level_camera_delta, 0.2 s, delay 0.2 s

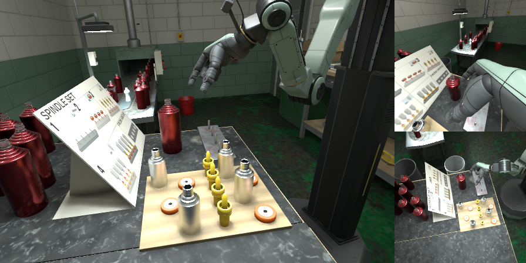R -4 137 644, -56 80 -22, -32 4 95, 68, tips 20 -6 149, 20 110 150, 8 53 90, -14 48 80. Base. Camera 391, -2 41 91, 100 4 0

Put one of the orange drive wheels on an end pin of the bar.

R560555454492502511476t500518500i500483500m500500501r500500500 B500500500
